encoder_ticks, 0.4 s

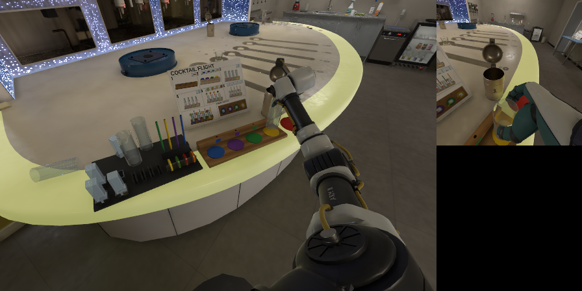R joints 36 55 69 23 -71 73, 512 -711 190, 49 7 -87, 14 -99 1, 53, tips 15 10 124, 24 78 125, 6 77 126, -10 43 56, -22 41 51. Torso joints 405. Base. Head -35 41. Camera 65 -56 595, 60 -43 -67, -58 -81 0
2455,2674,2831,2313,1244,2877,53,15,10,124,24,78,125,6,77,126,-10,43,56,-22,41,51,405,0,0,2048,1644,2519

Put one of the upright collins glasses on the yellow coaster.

2459,2669,2826,2307,1243,2877,38,16,23,123,23,72,125,6,71,125,-11,42,56,-22,41,51,405,0,0,2048,1646,2518
